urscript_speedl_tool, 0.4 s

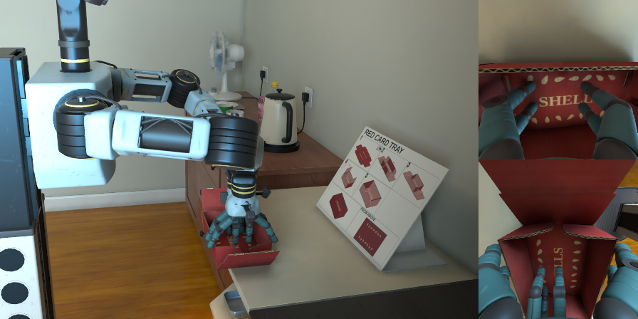R 19 601 1164, -2 100 7, -97 0 -22, 112, tips 19 -84 120, 19 83 121, -19 82 122, -19 -82 122. L 14 635 1264, 3 99 -14, 22 -14 -96, 65, tips 19 40 131, 19 -41 131, -19 -41 131, -19 40 131. Base. Camera 658, 1 31 95, 100 -3 0

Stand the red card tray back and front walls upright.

speedl(in_tool([-0.002, -0.002, 0.000, 0.00, 0.00, 0.00]), a=5) # right
rq_move(0) # right
set_thumb([0.000, 0.007, 0.005]) # right
set_index([0.000, -0.009, 0.003]) # right
set_middle([0.000, -0.009, 0.005]) # right
set_ring([0.000, 0.007, 0.005]) # right
speedl(in_tool([0.004, 0.025, -0.202, 0.00, 0.00, 0.00]), a=5) # left
rq_move(142) # left
set_thumb([0.000, -0.009, 0.000]) # left
set_index([0.000, 0.011, 0.000]) # left
set_middle([0.000, 0.009, 0.000]) # left
set_ring([0.000, -0.010, 0.000]) # left
set_base([0.000, 0.000, 0.000])
